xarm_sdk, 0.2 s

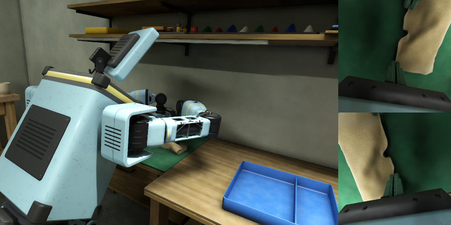R 578 -124 24, -4 10 -99, 99 -15 -6, 2. L 603 19 35, -7 -8 -99, -99 16 6, 2. Base. Camera -428 -712 513, 81 53 -27, 56 -83 5
right.set_servo_cartesian([578.3, -124.0, 24.0, -176.6, -5.2, 80.8])
right.set_gripper_position(14)
left.set_servo_cartesian([602.8, 18.7, 35.0, 176.7, -5.0, -98.9])
left.set_gripper_position(14)
base.move(0.0, 0.0, 0.0)

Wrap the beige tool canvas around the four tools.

right.set_servo_cartesian([584.4, -124.9, 29.7, -176.8, -5.2, 80.7])
right.set_gripper_position(3)
left.set_servo_cartesian([603.8, 19.3, 35.7, 176.7, -5.1, -98.8])
left.set_gripper_position(0)
